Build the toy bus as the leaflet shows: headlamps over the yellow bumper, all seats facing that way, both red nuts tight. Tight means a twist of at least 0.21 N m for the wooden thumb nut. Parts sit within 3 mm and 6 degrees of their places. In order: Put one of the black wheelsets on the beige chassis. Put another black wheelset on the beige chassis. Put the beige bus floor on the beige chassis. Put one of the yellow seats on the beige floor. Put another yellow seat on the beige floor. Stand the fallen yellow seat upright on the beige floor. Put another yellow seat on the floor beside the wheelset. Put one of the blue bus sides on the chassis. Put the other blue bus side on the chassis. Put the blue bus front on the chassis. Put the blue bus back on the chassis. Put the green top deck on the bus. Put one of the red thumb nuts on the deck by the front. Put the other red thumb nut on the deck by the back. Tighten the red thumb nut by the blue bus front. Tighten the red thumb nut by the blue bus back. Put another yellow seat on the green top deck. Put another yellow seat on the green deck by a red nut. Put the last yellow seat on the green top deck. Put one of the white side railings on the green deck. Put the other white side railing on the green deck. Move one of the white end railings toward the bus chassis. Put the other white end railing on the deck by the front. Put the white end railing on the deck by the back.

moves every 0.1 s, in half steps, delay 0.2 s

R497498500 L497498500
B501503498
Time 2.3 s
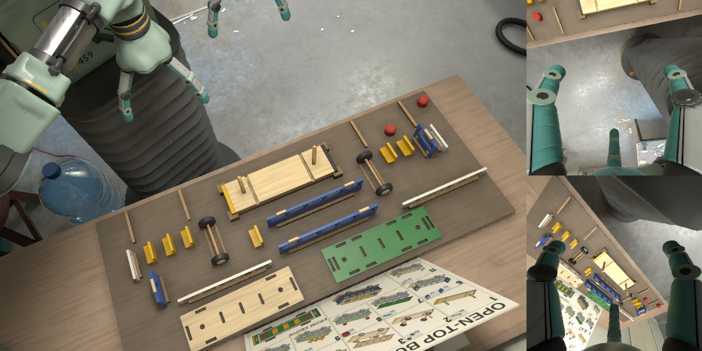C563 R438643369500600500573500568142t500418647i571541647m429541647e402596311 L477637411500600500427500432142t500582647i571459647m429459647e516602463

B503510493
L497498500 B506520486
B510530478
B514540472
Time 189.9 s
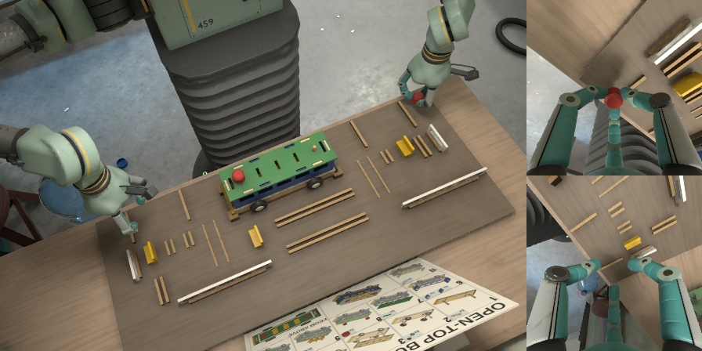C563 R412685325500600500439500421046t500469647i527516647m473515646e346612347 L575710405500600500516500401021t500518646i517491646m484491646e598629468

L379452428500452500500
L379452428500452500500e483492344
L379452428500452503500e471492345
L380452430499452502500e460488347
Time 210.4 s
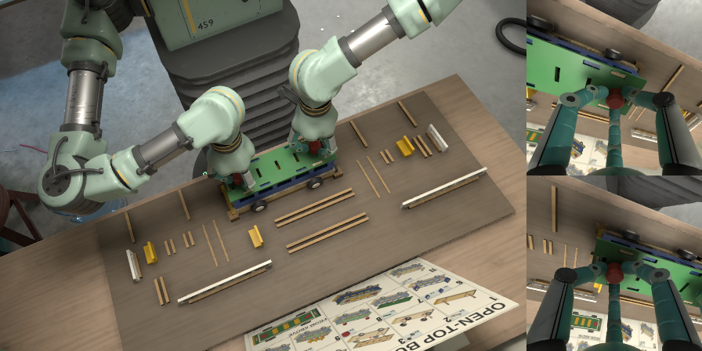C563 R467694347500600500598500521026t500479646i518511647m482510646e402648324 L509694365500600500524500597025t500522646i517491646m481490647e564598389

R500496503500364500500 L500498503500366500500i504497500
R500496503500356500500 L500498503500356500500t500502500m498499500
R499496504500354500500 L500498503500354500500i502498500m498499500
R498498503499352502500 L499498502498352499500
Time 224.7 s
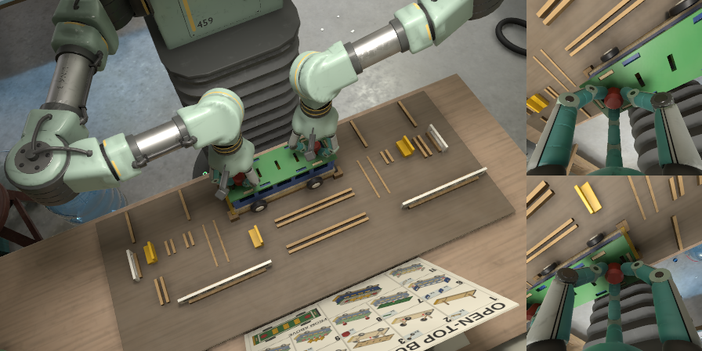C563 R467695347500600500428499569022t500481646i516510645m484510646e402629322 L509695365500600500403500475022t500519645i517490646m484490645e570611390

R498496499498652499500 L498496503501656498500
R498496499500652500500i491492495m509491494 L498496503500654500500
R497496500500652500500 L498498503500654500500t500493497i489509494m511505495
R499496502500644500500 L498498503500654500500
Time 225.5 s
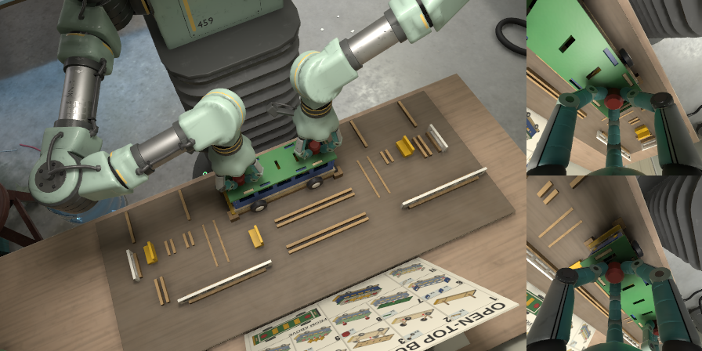C563 R467695347500600500569500572022t500481646i519508646m486510645e402644324 L509696365500600500484500599022t500518645i516490646m484490646e564600388

Rt500507497i485497494m505494497
Rt500508496i484496493m506494496
R499496502m507494496 L498496503
hold
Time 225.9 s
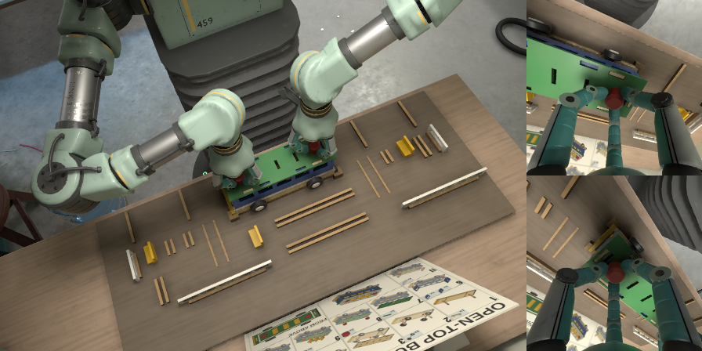C563 R467695347500600500576500564021t500482646i520508646m485508645e401645324 L509696365500600500531500595022t500519646i516491646m483491646e563597388

L498496503
hold
hold
R499494502i484497493m508495496
hold
Li491508494m512503494
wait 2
R500494503499498502500t500503498i492499497m504497498 L498496503500498500500t500496499i495504498m506502498
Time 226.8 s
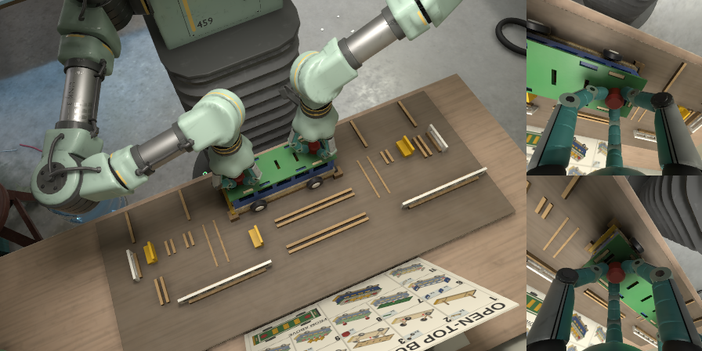C563 R467695347500600500576500565021t500482645i519509646m485508645e401645324 L509695365500600500532500595022t500519646i516491646m483491645e563597388

R500494503499492502500t500499500i499500500m501500500 L498496503500492500500t500501500i499500500m500500501
R500494503499472502500t500498500i501501500m499501500 L498496503500472500500t500502500i501499500m499500500
R499496502500448500500t500498500i502501500m498501500 L499498502500448500500t500502500i502499500m498499500
R499496502500412500500t500497500i503502500m497502500 L499498502500412500500t500503500i503498500m497498500
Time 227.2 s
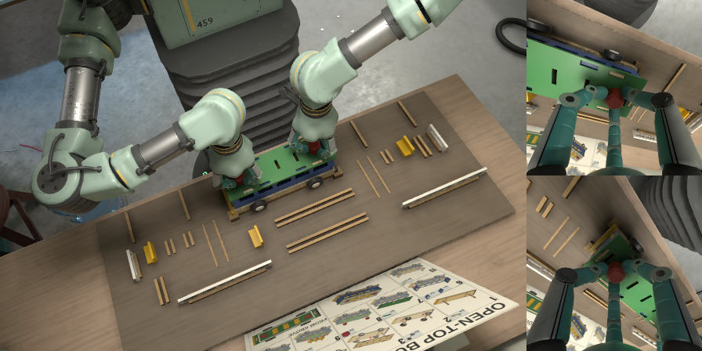C563 R467695347500600500575500566024t500481645i520509646m484509646e402644324 L509695365500600500530500596024t500521646i517490646m482490646e563597388

R498498503500384500500t500495500i504502500m495503500 L500498503500384500500t500503500i504498500
R498498503500364500500t500495501i503503500m494504501 L500498503500366500500t500503500i504498500m498499500e513524502
R500498503500354500500t500496501i500502500 L500498503500358500500t500502500i503498500m498499500
R500498503500350500500 L500498503500354500500t500502500i503499500m498499500
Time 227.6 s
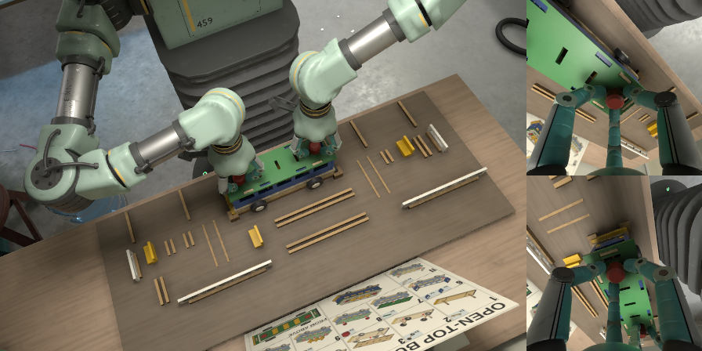C563 R467695347500600500537501593032t500477646i524511646m480511646e402640323 L509695365500600500484500599031t500524646i520489646m479488646e564600388

R500498503500356500500 L500498503500354500500m498499500
R499498502500394500500t500499500 L500498503500354500500m499499500
R499496502500438500500 L500498503500354500500t500501500
L499498502498352499500i500499500
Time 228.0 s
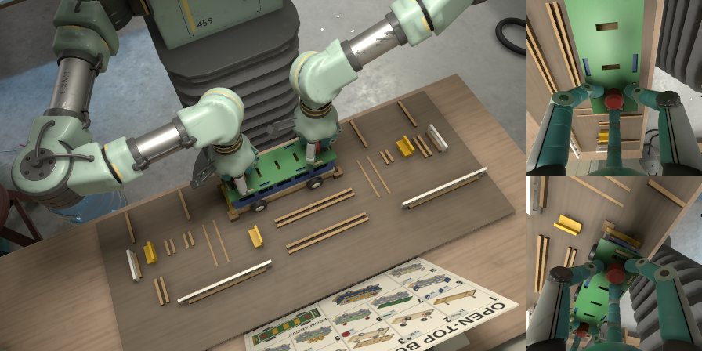C563 R467695347500600500461500592037t500474646i523513646m477513646e402633322 L509695365500600500420500559036t500526646i523487646m477487646e567604389

L499498502498352499500
L499498502500352500500
L500498503500354500500
L500498503500354500500
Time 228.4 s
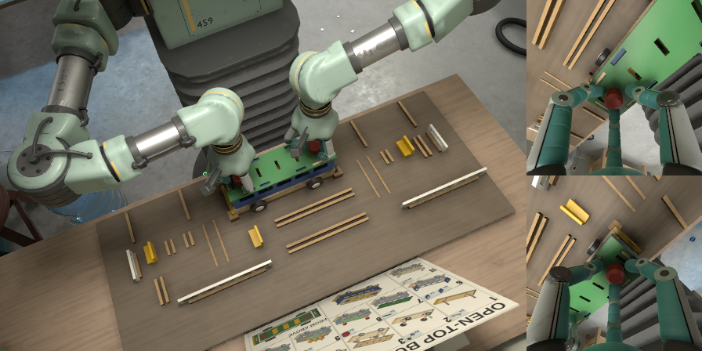C563 R467695347500600500445500583038t500473646i523513646m477513646e402630322 L509695365500600500401500485037t500527646i523487646m477487646e569609389

L499498504500354500500
L498498503500354500500
L498498503500354500500
L499498502500354500500e508538503
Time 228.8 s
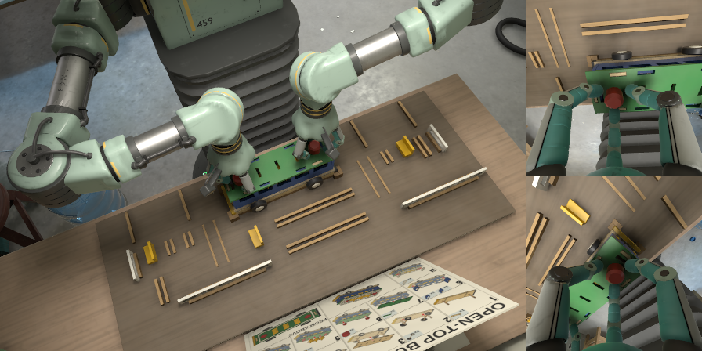C563 R467695347500600500445500583038t500473646i523513646m477513646e402630322 L509695365500600500441500419037t500527646i523486646m477487646e571615390

L499498502498352499500
L499498502498352499500
L499498502500352500500
L499498502500354500500
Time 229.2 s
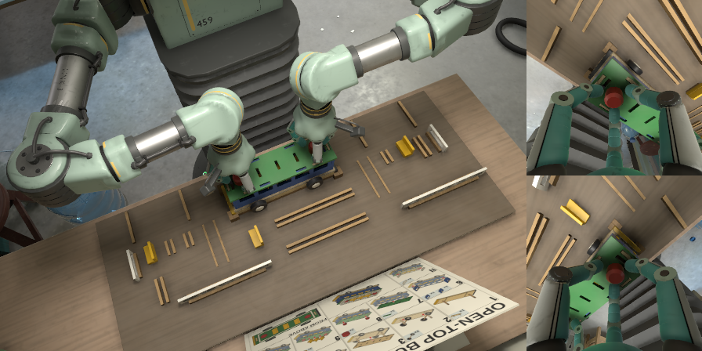C563 R467695347500600500445500584038t500473646i523513646m477513646e402630322 L509695365500600500516500401037t500527646i523486646m477487646e573622391

L500498503500354500500
L500498503500354500500
L500498503500360500500
L499498502500396500500
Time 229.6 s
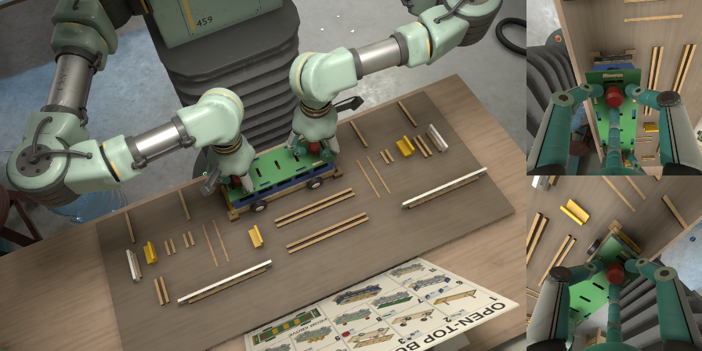C563 R467695347500600500445500584038t500473646i523513646m477513646e402630322 L509695365500600500581500442037t500527646i523486646m477487646e573629392

L499498502
hold
hold
hold
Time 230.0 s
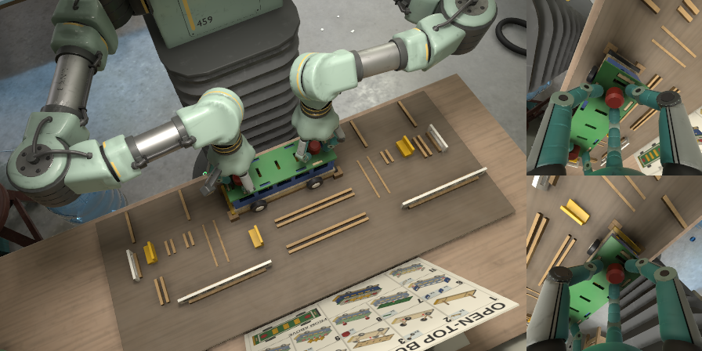C563 R467695347500600500445500584038t500473646i523513646m477513646e402630322 L509695365500600500600500492037t500527646i523486646m477487646e573635392

hold
hold
hold
R499500504
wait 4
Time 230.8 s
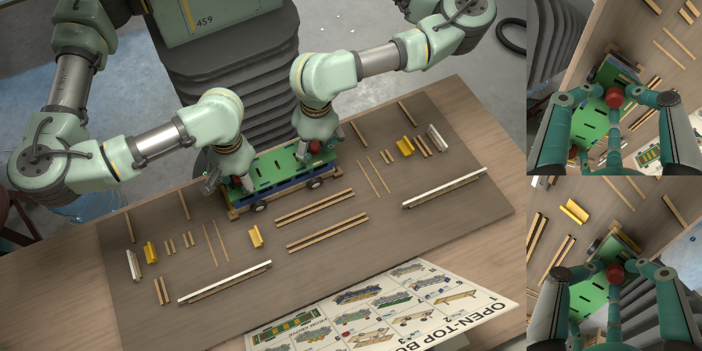C563 R467695347500600500445500584038t500473646i523513646m477513646e402630322 L509695365500600500600500493037t500527646i523486646m477487646e573635392

Rt500508500i493496500m507496500 L500496503t500492500i494504500m507504500
R499496504t500512500i490495500m510494500 L499494502t500489500i491506500m510505500
Rt500511500i490495500m510494500 Lt500488500i491506500m510506500
R499498504t500507497i490495496m510495496 L499498502t500498499i498501499m503501499
R499502504t500517490i478487485m522488485 L498502503t500488493i486508491m515509490
R498504503500506500500t500526482i467481473m532482473 L498504503500506500500t500477486i473515480m527516479
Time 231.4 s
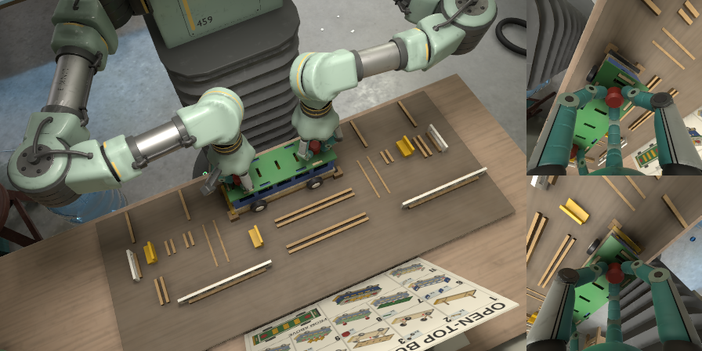C563 R467695347500600500445500584023t500481647i518510647m483510648e402630322 L509695365500600500600500493023t500520648i517490647m483490647e573635392

R498500503500544500500t500526483m532482474 L498500503500538500500t500473483i469518475m531519474
R498498503500588500500t500526483i467482473m532482474 L498498503500576500500t500473483m531518475
R499498504500624500500m532481474 L498498503500606500500i470517477
R499498502500634500500i465485473 L498498503500620500500i471519477m531515476
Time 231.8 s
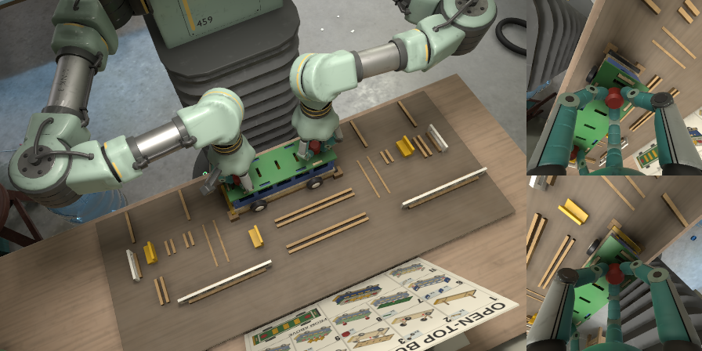C563 R467695347500600500449500586020t500483645i516508646m484509646e402631322 L509696365500600500599500489020t500519646i516491645m485492645e573635392

R499498502500602500500t500522487i466490477m525477478 L499498502500626500500t500478487i475520480m530512479
R499498502500562500500t500524485i462491474m526473475 L499496502500622500500t500484492i483518487m525506486
Ri461493474m524471476 L499496502500590500500t500483491i482520486m527506485
Ri460494473m523470475 L498496503500552500500t500480488i480523482m530506481
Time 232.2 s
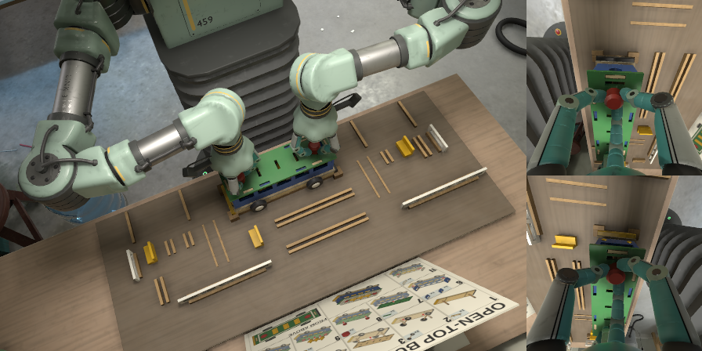C563 R467696347500600500510500599020t500484644i519501645m490515644e402637323 L509696365500600500577500436019t500517645i513487644m483496644e573629392

Ri460495473 L498496503500522500500t500477486i478526478m534507478
Lt500476485i477528476m536506476
Rt501524485i459496473m523468474 Li477529477m536505477
Rt501524485i459497474
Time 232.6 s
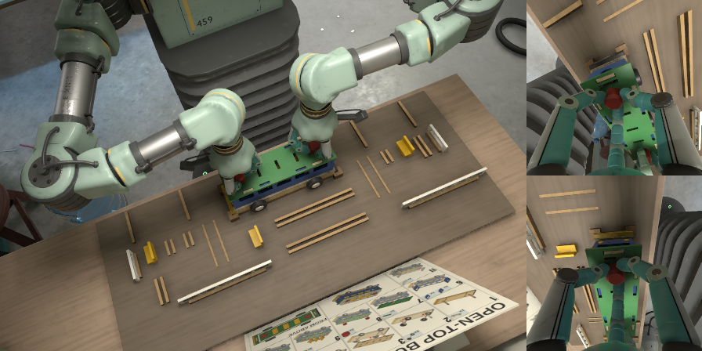C563 R467696347500600500521500598019t500484644i519502645m490514644e402638323 L509696365500600500547500411019t500517644i512486644m483498644e573626391

R498496503498504499500t501524485i459498473m522467473 L498496503500506500500i478530476m536504477
R499496502498520499500 L498496503500522500500
R499496502498536499500t501524485i458499473m522466473 L498496503500538500500t499476485i478531475m536502477
R500498503500536500500t501524485 L499496504500536500500
